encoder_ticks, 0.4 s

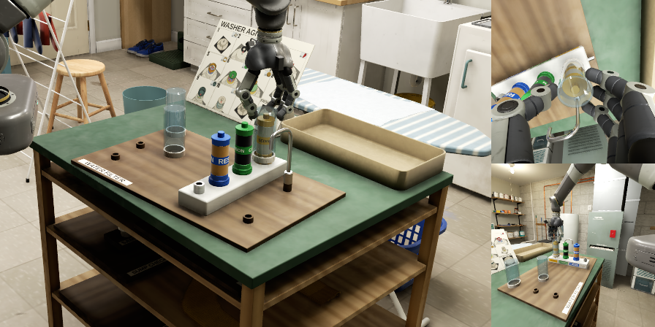R joints -22 47 -10 75 -9 67 -21, 702 184 194, 2 2 -100, 97 22 2, 52, tips 0 -35 175, 30 27 177, 0 40 178, -30 27 176. Torso joints 880. Base. Camera 281 -1326 754, 22 88 -41, 97 -22 5
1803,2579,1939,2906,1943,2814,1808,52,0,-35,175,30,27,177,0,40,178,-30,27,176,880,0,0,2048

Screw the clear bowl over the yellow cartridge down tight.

1711,2599,1801,2902,2039,2827,2317,37,0,-17,170,30,22,176,0,20,174,-30,23,176,880,0,0,2048
